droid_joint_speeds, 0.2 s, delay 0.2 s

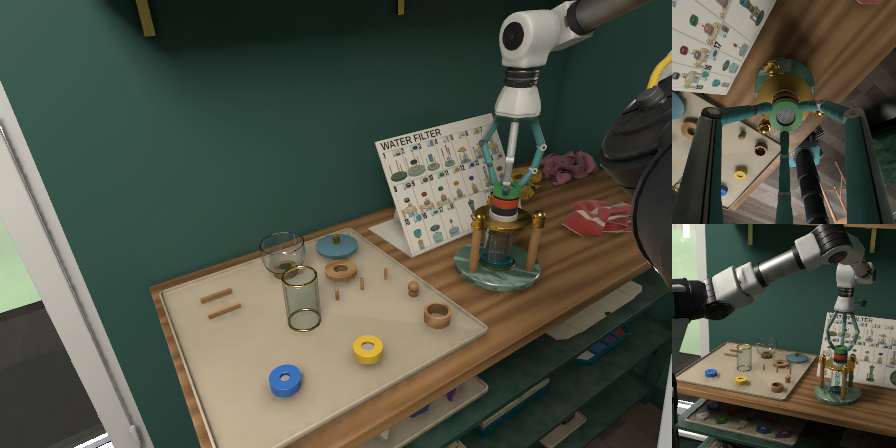R joints 44 134 -81 91 -57 65 -13, 110 -728 214, 0 0 -100, -81 59 0, 48, tips 0 -27 199, 27 16 199, -28 18 199. Torso joints 391. Base. Camera 197 157 575, 28 -84 -47, -95 -29 -6

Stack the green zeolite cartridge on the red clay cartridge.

[0.05, -0.02, -0.02, 0.00, -0.04, 0.01, 0.02, 0.81, 0.000, 0.000, 0.000, 0.000, 0.000, 0.000, 0.000, 0.000, 0.000, -0.004, 0.000, 0.000, 0.00]
